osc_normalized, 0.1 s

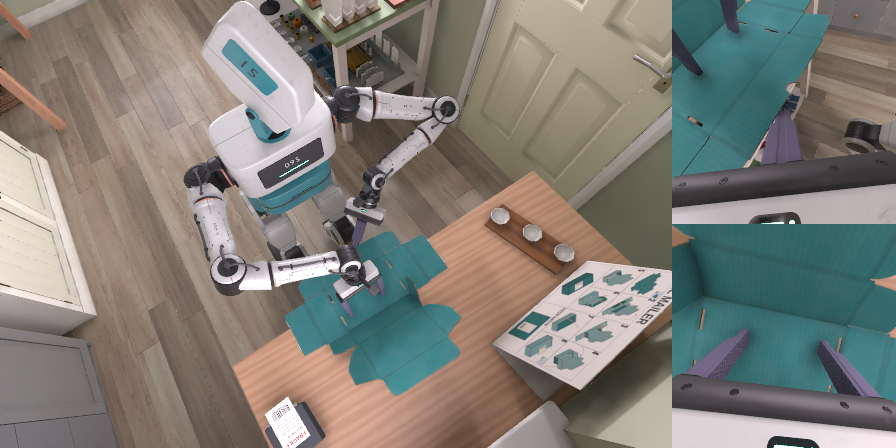R 535 -15 798, 28 1 -96, 3 -100 0, 110. L 352 59 770, 38 -59 -71, -84 -54 0, 0. Base. Camera 742 -133 1954, -39 14 -91, 53 84 -9

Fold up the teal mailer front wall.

[0.000, 0.000, 0.000, 0.000, 0.000, 0.000, -0.71, 0.020, 0.006, 0.062, 0.014, 0.005, -0.026, 1.00, 0.000, 0.000, 0.000]
